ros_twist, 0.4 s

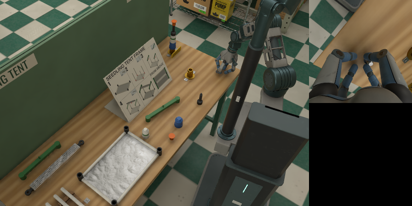R 510 317 22, -9 16 -98, 23 96 13, 31, tips 0 -26 157, 25 0 156, 0 24 156, -24 0 156. Base. Camera -911 156 1336, 58 26 -77, 41 -91 0

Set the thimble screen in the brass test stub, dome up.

twist: {linear: {x: 0.000, y: -0.001, z: 0.012}, angular: {x: -0.35, y: -0.21, z: 0.00}}
gripper: {position: 0.046}
thumb: {thumb_x: 0.000, thumb_y: -0.003, thumb_z: 0.003}
index: {index_x: 0.003, index_y: 0.000, index_z: 0.001}
middle: {middle_x: 0.000, middle_y: 0.005, middle_z: 0.001}
ring: {ring_x: -0.004, ring_y: 0.000, ring_z: 0.001}
cmd_vel: {linear: {x: 0.000, y: 0.000}, angular: {z: 0.000}}
